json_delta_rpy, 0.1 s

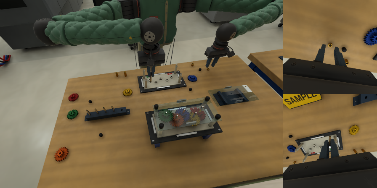R 682 -192 155, 0 -1 -100, -4 -100 1, 7. L 575 222 40, 0 0 -100, -4 -100 0, 28. Camera 1126 -302 587, -61 8 -79, 19 98 -5

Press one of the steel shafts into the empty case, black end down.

{"right": {"position": {"x": -10.9, "y": 20.4, "z": -6.9}, "grip": 0.00}}
